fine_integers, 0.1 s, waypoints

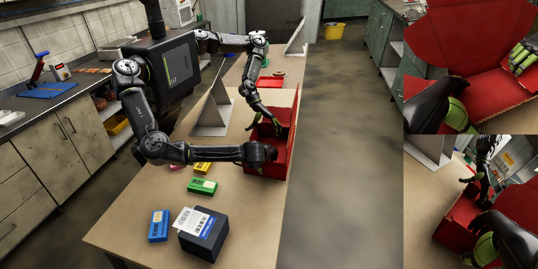R 502 -57 825, 4 20 -98, -21 96 19, 46, tips 15 16 124, 21 77 125, 4 77 125, -13 75 122, -28 74 109. L 418 128 832, 7 -48 -87, -98 -20 3, 96, tips 16 28 113, 21 -107 122, 4 -110 123, -9 -105 122, -32 -108 100. Base. Camera 782 -686 1455, -55 62 -56, 80 59 -14
50192,-5715,82484,-3156,30509,3094,4605,1543,1628,12421,2134,7746,12503,429,7720,12510,-1274,7488,12155,-2754,7397,10923,41837,12795,83153,21340,-17308,5272,9600,1558,2794,11260,2098,-10733,12204,417,-10999,12254,-865,-10534,12150,-3182,-10763,10021,0,0,0

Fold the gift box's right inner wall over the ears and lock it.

50229,-6435,82484,-3062,30554,2060,3182,1539,1835,12421,2127,7200,12485,435,7269,12483,-1273,7439,12112,-2751,7189,10923,41598,13116,82553,21372,-16839,5228,9600,1512,2400,11505,2099,-10583,12304,411,-10926,12224,-1270,-10639,12137,-2771,-10440,10184,-6,3,-2
